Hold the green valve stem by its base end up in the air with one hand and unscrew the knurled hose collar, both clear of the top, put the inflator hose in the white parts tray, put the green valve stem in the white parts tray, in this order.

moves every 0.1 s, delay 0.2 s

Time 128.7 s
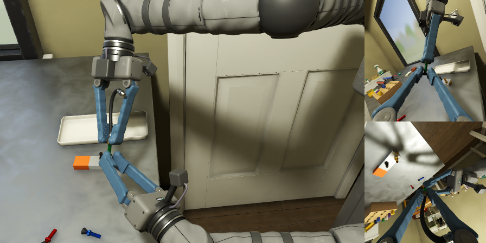C543 R466631375491572431582467454010e541561380 L465636370436493577559560555012e589630322

R500500500505459540497e499486507
R500500500506451547497e499484508
R500500500507449549497e498485508
R500500500507449549497e499485508
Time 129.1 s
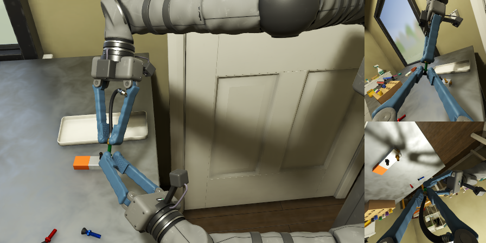C543 R466631375490572431595487473010e541558381 L465636370436493576558560555012e590630322

R500500500507449549497
R500500500507449549497
R500500500507448549497
R500500500507448549497
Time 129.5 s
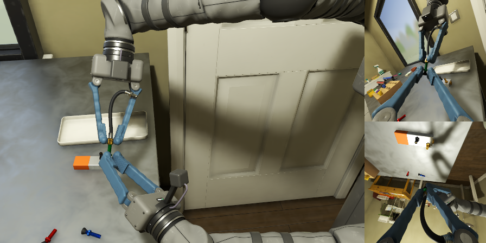C543 R466631375490572431591534522010e541554383 L465636370436493576558560555012e590631322

R500500500507448550500
R500499500507448550500e498484512
R500499501507449549500
R500499501507449549500
